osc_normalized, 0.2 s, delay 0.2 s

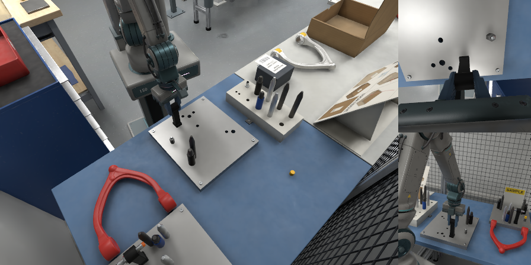R 409 -16 112, 0 0 -100, 21 -98 0, 28. Camera 934 -162 711, -53 24 -81, 47 88 -4

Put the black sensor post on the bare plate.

[0.000, 0.000, 0.000, 0.000, 0.000, 0.000, 0.25]
